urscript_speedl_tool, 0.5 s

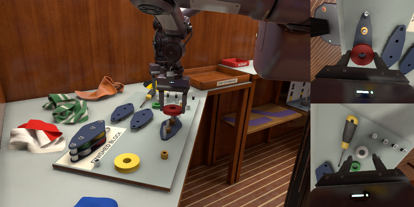R 32 339 1028, 1 100 -1, 98 -1 22, 62. L 64 332 784, 0 100 0, -96 0 29, 69. Base. Camera 416, 0 37 93, 100 0 0

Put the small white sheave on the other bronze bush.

speedl(in_tool([0.004, 0.001, 0.025, 0.01, 0.00, -0.01]), a=5) # right
rq_move(112) # right
speedl(in_tool([0.001, 0.001, 0.000, 0.00, 0.00, 0.00]), a=5) # left
rq_move(121) # left
set_base([0.000, 0.000, 0.000])
